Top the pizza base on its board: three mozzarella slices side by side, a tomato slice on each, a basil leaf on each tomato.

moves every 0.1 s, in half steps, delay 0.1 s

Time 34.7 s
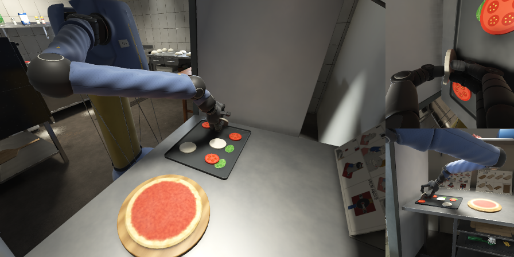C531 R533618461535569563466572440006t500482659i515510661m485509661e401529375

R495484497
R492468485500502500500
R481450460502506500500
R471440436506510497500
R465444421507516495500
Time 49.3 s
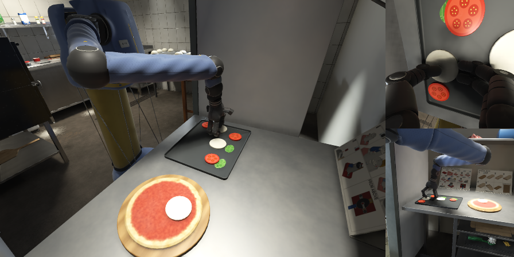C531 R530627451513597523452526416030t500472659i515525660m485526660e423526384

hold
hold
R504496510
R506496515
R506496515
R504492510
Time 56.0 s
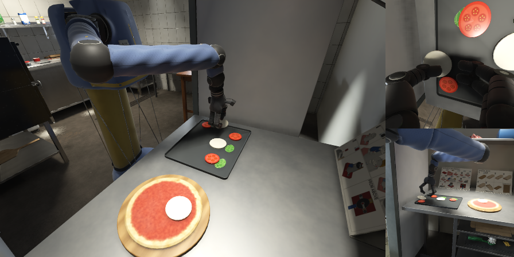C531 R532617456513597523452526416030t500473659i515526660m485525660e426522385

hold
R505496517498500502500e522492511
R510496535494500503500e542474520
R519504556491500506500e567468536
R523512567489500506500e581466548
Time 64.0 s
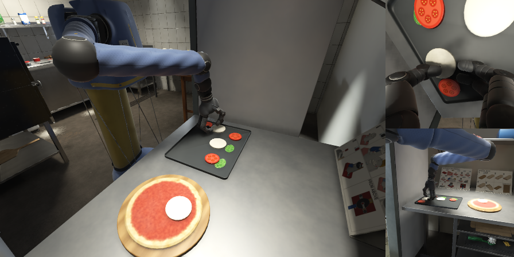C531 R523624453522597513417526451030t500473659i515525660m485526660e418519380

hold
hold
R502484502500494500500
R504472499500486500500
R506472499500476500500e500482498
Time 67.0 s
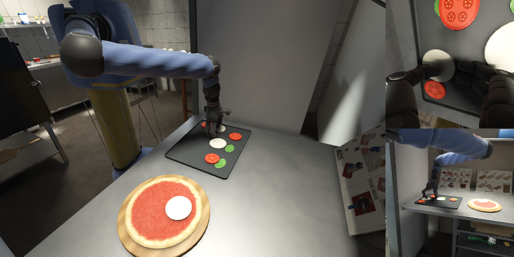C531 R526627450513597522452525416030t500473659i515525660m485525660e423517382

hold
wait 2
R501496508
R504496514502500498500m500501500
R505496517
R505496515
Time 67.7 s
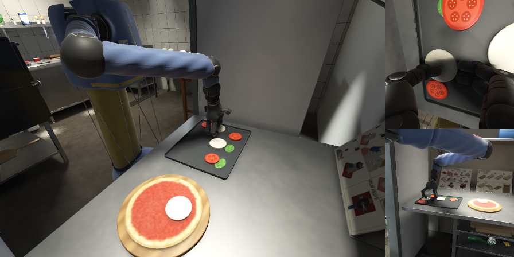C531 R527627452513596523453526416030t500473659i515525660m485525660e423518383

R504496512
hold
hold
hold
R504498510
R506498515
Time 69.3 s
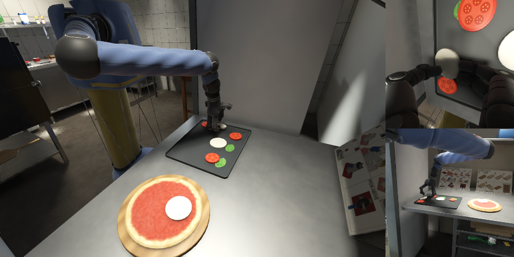C531 R530620457519593533455538419031t500473659i515526660m485526660e420518381

R504470510526500484500m500499500
R504470512530498483500
R502476510532500483500m500499500
R501478508531500481500
R501482508533500480500
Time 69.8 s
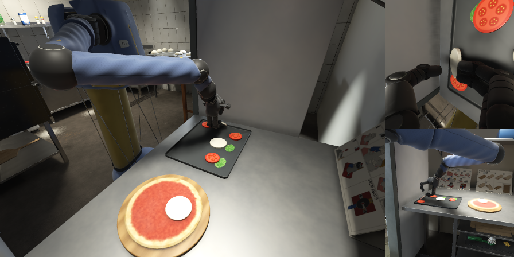C531 R531612460531578555462563432030t500473659i515525660m485525660e405523376

R503486506533500480500
R501488504533500480500
R499490504533500480500i500500501
R499492504533500480500e457538499
R498494502531502481500i500501501m500501500
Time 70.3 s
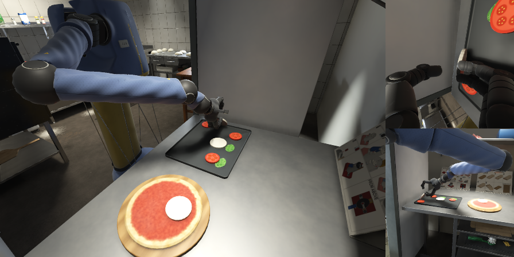C531 R532608461540555573473584452029t500473659i515525660m485525660e391533373

R500496502528502483500
R498498502526500486500
R498500502518500489500
R498504502
R499504506i500502500
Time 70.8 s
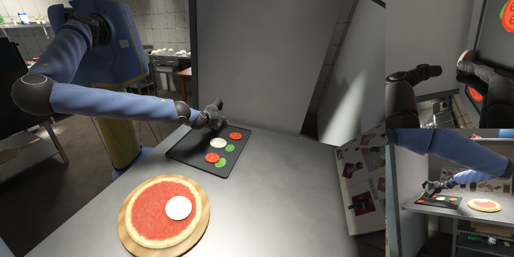C531 R532607461546530583485595473029t500473659i515525660m485525660e385541374

R501504508496500503500t500501500i500499500
R504510510487500508500i500501500m500499500
R504514512480500511500t500503500i500498500m500497500
R504516512476500514500t500502500i500499500m500499500
R504518510472500517500t500503500i500497500m500497500
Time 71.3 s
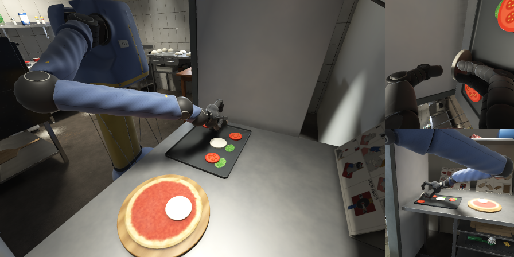C531 R533610462545538581482592467028t500474658i515525660m485524660e387540374

R504520510470500517500t500499500i500500501m500500501
R501520508470500517500t500501500i500499500m500499500
R499518504472500517500t500502500i500497500m500497500
R498514502474500514500t500505500i500495500m500495500
R498508500483500509500i500495500m500495500
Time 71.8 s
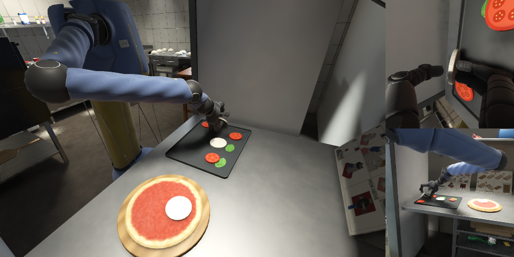C531 R533617463537565566468576443022t500477659i515522660m485521660e397533375

Rt500504500i500495500m500495500
Rt500503500
Rt500503500i500495500m500495500
Rt500503500i500495500m500495500
Rt500504500i500495500m500495500
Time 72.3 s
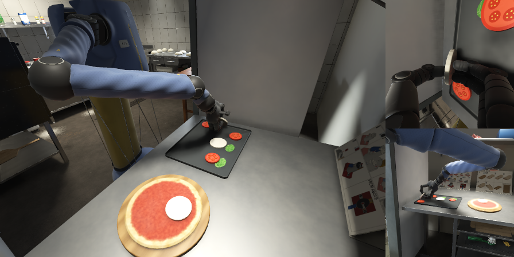C531 R533618463535569563466572440010t500482659i515515660m485515660e401531375

Rt500504500i500494500m500495500
Rt500501499i500494499m500494499
Rt500499499i500493499m500494499
Rt500501499i500498498m500498498
Rt500504498i500497498m500498498
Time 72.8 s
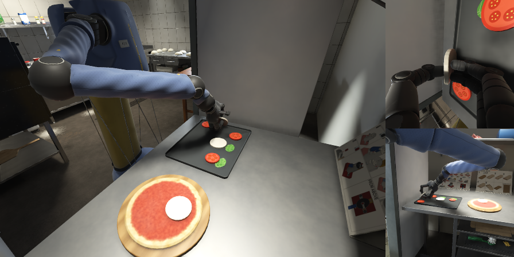C531 R533618463535569563466572440006t500482659i515511662m485511661e401531375

hold
hold
hold
R495484497
R490468487
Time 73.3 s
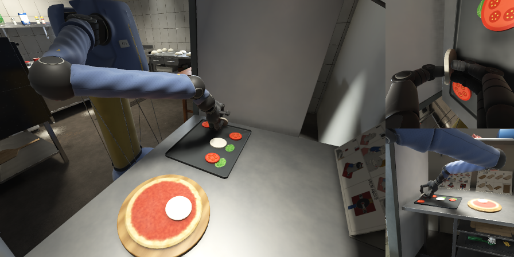C531 R533618463535569563466572440006t500483659i515511661m485512661e401531375

R478450465502504498500
R465442445506510497500
R456444428507516495500
R453456422507520495500e397476478
R453466420507524495500
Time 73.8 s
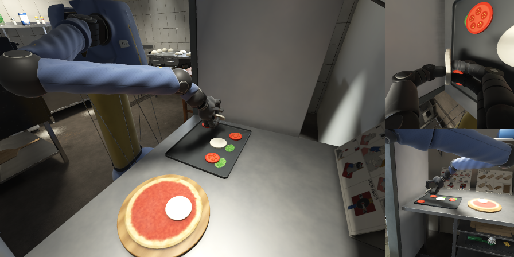C531 R525606449543566562463575446005t500483658i515511661m485512661e385526371

R452470419507526495500
R452476419507526495500
R450480417505528495500
R450484417505528495500
R450484417503528495500
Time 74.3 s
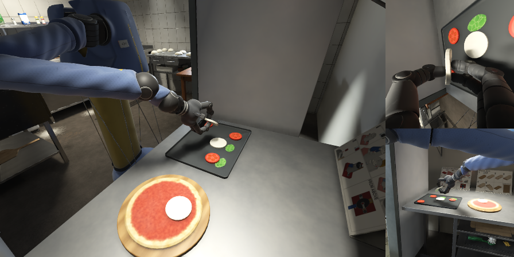C531 R514600428558561554455579459005t500484658i515511661m485512661e357520367

R450490417501530496500
R450490419500530498500
R450492417500530500500
R450494417500530500500
R450498419500530500500
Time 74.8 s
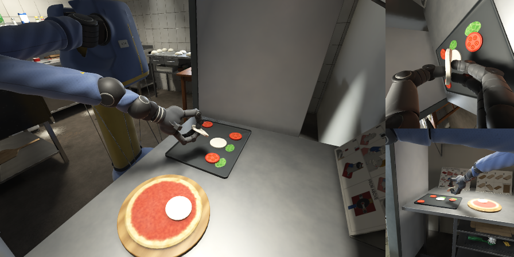C531 R502597404572559536447581474005t500484658i515511661m485512661e334514369

R450498419500530500500
R450500419498530502500
R450502419499530504500
R450506417497532507500
R450508419497530509500
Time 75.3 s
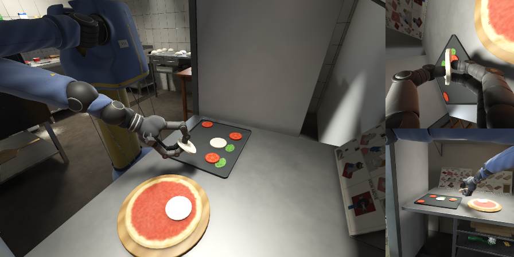C531 R489598380578560515441580490005t500484658i515511661m485512661e318506373

R453510420500528510500
R452516419500528512500
R455522422500528514500
R458526428500524514500
R467528447500516510500
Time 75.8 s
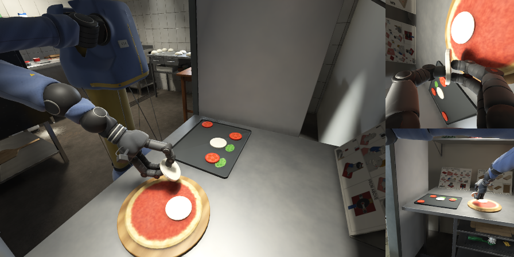C531 R475604355572569493432572508005t500484658i515511661m485512661e312502375

R479530469499508506500
R490518489
hold
hold
hold
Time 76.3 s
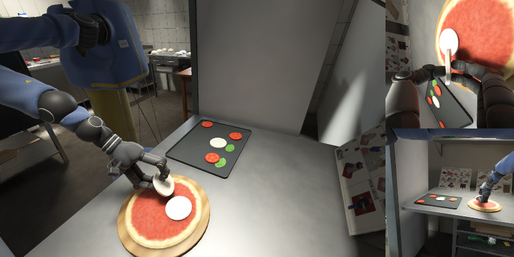C531 R471610348569572490429570512005t500484658i515511661m485512661e312503375

hold
hold
R500496502
hold
hold
hold
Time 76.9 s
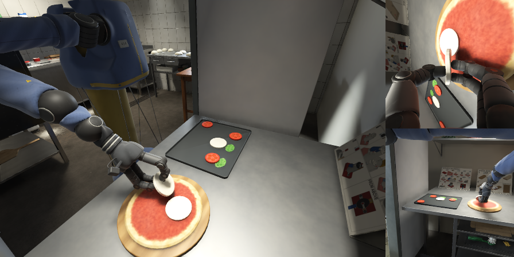C531 R471610348569572489429570512005t500484658i515511661m485512661e312503375

R498510502498502500500
R498524502
R494522503
R492510503
Rt500502500i500499499m500499499
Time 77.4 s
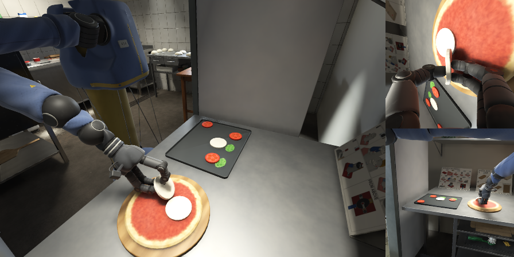C531 R471614348569572488429570512005t500484658i515511661m485512661e313504374

R497494505t500499500i500503499m500502499
R496490503500500502500t500496500i500508499m500507499
R494490503501500504500t500499500i500505499m500504499
R490490504501500508500t500493500i500509499m500509500
R486492504502500510500t500497500i500503500m500504500
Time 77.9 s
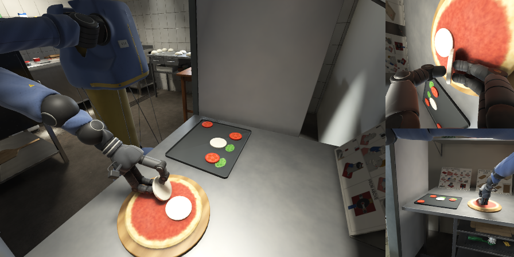C531 R470614348568573488428569512013t500481659i515517660m485516660e313503374

R488500504502500514500t500493500i500507500m500507500
R490510504503500520500t500498500i500502500m500503500
R495516505504500526500t500494500i500506500m500506500
R498514502504500528500t500497500i500502500m500503500
R499514504505500530500t500494500i500506500m500506500
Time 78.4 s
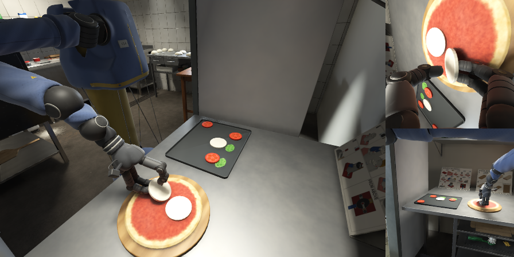C531 R467615349558581490420559513026t500475658i515523660m485524660e317505373

R500512502505502530500t500498500i500503500m500502500e564526482
R501512504504502528500t500495500i500506500m500505500e566522483
R500508502504500524500
R492504503503500520500
R485500506502500514500
